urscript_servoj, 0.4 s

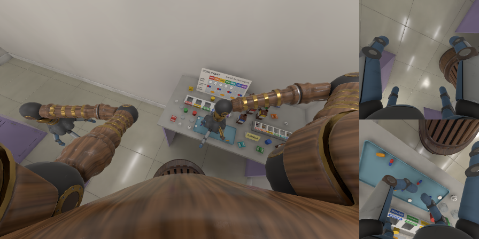R joints 61 84 -131 136 55 -68 33, 392 -243 57, -1 -1 -100, 61 79 -1, 18, tips 0 -19 163, 146 0 158, 0 19 163, -146 0 157. L joints -7 48 87 105 -49 -102 42, 437 651 71, 0 0 -100, 69 -73 0, 195, tips 0 110 179, 110 0 179, 0 -110 179, -110 0 179. Torso joints 416. Camera 99 -5 839, 44 -3 -90, -8 -100 0
servoj([1.0596, 1.4635, -2.2842, 2.3737, 0.9536, -1.1923, 0.5678]) # right
rq_move(232) # right
set_thumb([0.000, -0.019, 0.163]) # right
set_index([0.146, 0.000, 0.158]) # right
set_middle([0.000, 0.019, 0.163]) # right
set_ring([-0.146, 0.000, 0.157]) # right
servoj([-0.1254, 0.8304, 1.5146, 1.8321, -0.8497, -1.7831, 0.7256]) # left
rq_move(0) # left
set_thumb([0.000, 0.110, 0.179]) # left
set_index([0.110, 0.000, 0.179]) # left
set_middle([0.000, -0.110, 0.179]) # left
set_ring([-0.110, 0.000, 0.179]) # left
set_torso([0.416])

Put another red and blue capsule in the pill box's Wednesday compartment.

servoj([1.0608, 1.4544, -2.2923, 2.3647, 0.9422, -1.1869, 0.5652]) # right
set_ring([-0.146, 0.000, 0.158]) # right
